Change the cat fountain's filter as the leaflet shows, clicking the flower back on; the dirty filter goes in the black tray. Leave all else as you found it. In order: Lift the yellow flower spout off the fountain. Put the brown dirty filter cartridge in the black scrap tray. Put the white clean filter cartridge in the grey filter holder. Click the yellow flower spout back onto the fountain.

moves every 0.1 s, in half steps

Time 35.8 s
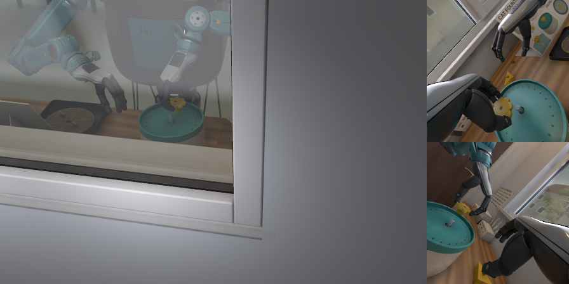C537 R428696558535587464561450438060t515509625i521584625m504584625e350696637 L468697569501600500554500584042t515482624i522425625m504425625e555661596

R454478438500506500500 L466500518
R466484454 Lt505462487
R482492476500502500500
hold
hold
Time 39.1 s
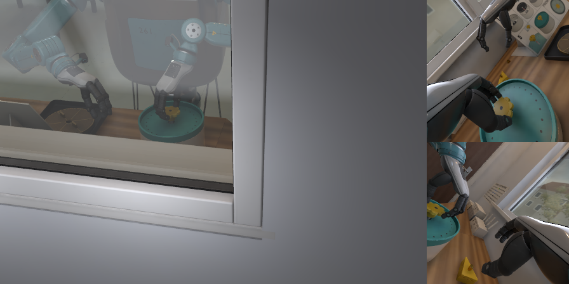C537 R422693550534587464559450437060t515509625i521584625m504584625e349692633 L465706570498600501554500584042t516482624i522425625m504426625e552667596

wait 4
L500498500t501480496i499513497m500507498
L500502500t500499500i500501500m500501500e503494500
Lt500501500i500499500m500499500
Lt500501500i500498500m500498500
Lt500501500i500498500m500498500
Lt500502500i500497500m500497500
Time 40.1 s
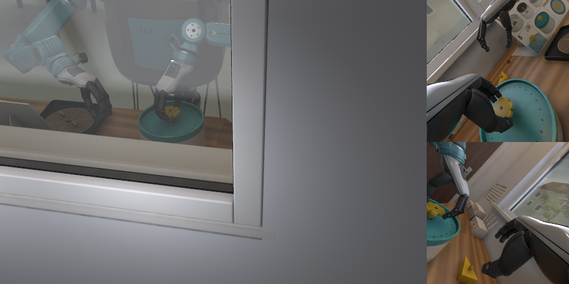C537 R422693550534587464559450436060t515509625i521584625m504584625e349692633 L465706570498600501554501584048t516485624i522422625m504423625e553666596

Lt500508500i500492500m500492500
Lt499512499i500489500m500489500
Lt499508500i500492500m500492500
L500496500t499503500
L500476500
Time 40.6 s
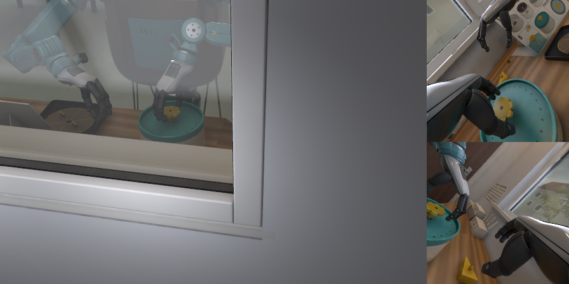C537 R422693550534587464559450436060t515509625i521584625m504584625e349692633 L465705570498600501554500584067t515495624i522412625m504413625e553666596

L503456503t500502500i499497500m500496500
L523446507t500508500i499492500m501491500
L549448508t500511500i500489500m501488500
L570458511500500497500
L582468516
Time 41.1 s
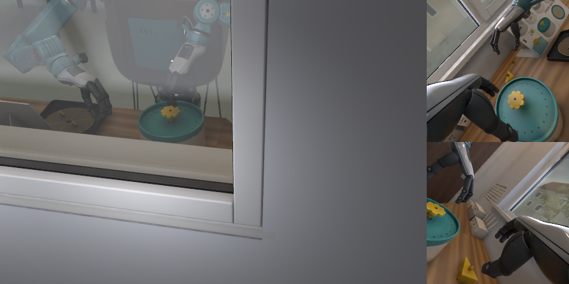C537 R422693550534587464559450437060t515509625i521584625m504584625e349692633 L477693573499600501554500584089t515505624i521401625m504401625e560660600

L589474517500502497500i500499500
L592476517500502497500
L577482515
L557486511
L530492505
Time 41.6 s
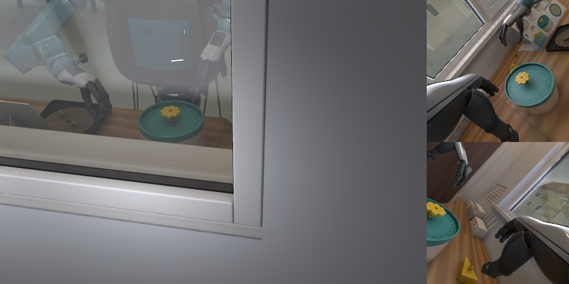C537 R422693550534587464559450437060t515509625i521584625m504584625e349692633 L496687577500600500555500584090t515506624i521401625m505401625e578655618

L510498501
hold
L500500500
hold
hold
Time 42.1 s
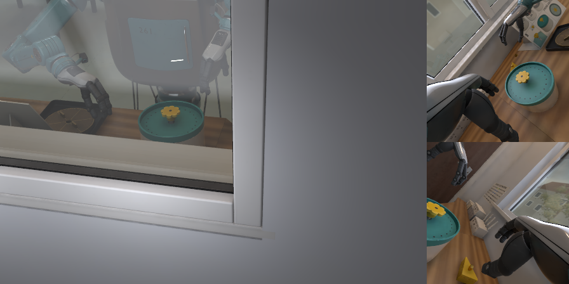C537 R422693550534587464559450436060t515509625i521584625m504584625e349692633 L497687577500600500555500584090t515506624i521401625m505401625e578655619

hold
hold
hold
hold
hold
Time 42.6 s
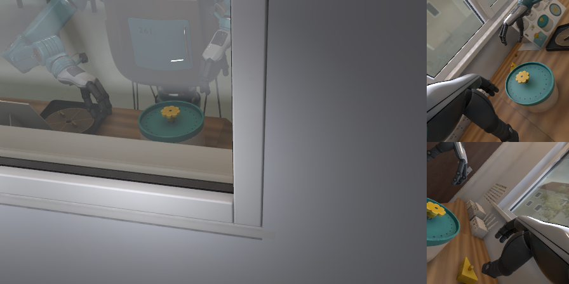C537 R422693550534587464559450437060t515509625i521584625m504584625e349692633 L497687577500600500555500584090t515506624i521401625m505401625e578655619

done
